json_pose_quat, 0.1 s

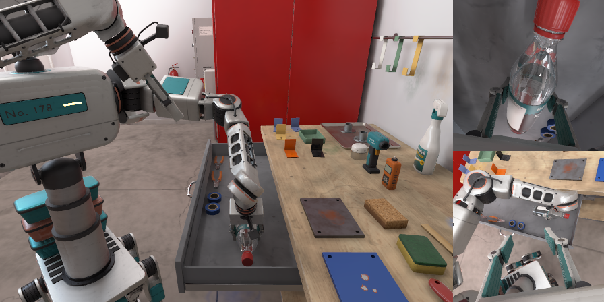R 434 223 492, 0 54 -84, 93 -30 -20, 68. L 535 396 35, -25 29 -92, -71 -70 -2, 66. Camera 1025 -132 650, -68 62 -39, 68 73 -3
{"right": {"position": [0.434, 0.223, 0.492], "rotation": [0.235, -0.792, -0.541, -0.158], "gripper": 0.068}, "left": {"position": [0.535, 0.396, 0.035], "rotation": [0.085, -0.905, 0.378, 0.174], "gripper": 0.066}}

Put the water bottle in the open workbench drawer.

{"right": {"position": [0.434, 0.222, 0.492]}, "left": {"position": [0.535, 0.395, 0.030], "rotation": [0.086, -0.905, 0.378, 0.175], "gripper": 0.058}}
